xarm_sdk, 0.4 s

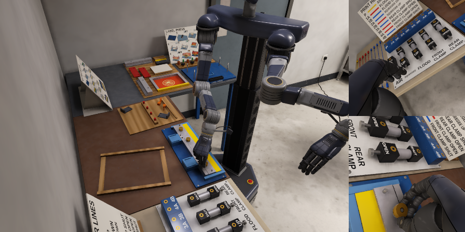R 513 133 56, 0 0 -100, 95 31 0, 8, tips 15 35 123, 23 66 126, 6 49 120, -10 43 56, -22 42 51. L 401 559 274, 0 0 -100, -92 38 0, 96, tips 15 12 123, 21 -106 124, 4 -106 125, -13 -107 122, -28 -104 102. Base. Camera 1257 632 1014, -58 -55 -60, -68 73 -1
right.set_servo_cartesian([513.2, 133.2, 55.9, -179.8, 0.1, 107.8])
right.set_gripper_position(71)
right.move_thumb(15.4, 34.5, 123.2)
right.move_index(22.7, 65.8, 125.6)
right.move_middle(5.8, 49.3, 119.9)
right.move_ring(-10.1, 42.8, 55.9)
right.move_little(-21.8, 42.0, 50.8)
left.set_servo_cartesian([401.1, 558.7, 274.1, 179.8, -0.2, -112.6])
left.set_gripper_position(850)
left.move_thumb(15.1, 12.0, 123.1)
left.move_index(21.1, -105.7, 124.2)
left.move_middle(4.0, -106.2, 125.3)
left.move_ring(-12.5, -106.9, 121.5)
left.move_little(-28.1, -104.4, 102.2)
base.move(0.0, 0.0, 0.0)

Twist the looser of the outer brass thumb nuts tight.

right.set_servo_cartesian([512.4, 133.0, 59.3, -180.1, 0.4, 107.9])
right.set_gripper_position(115)
right.move_thumb(15.0, 31.2, 123.4)
right.move_index(21.7, 69.1, 125.6)
right.move_middle(6.0, 52.4, 120.0)
right.move_ring(-10.3, 43.1, 55.8)
right.move_little(-21.1, 41.2, 51.3)
left.set_servo_cartesian([401.2, 560.4, 273.2, 179.9, -0.2, -112.6])
base.move(0.1, 0.2, 0.0)
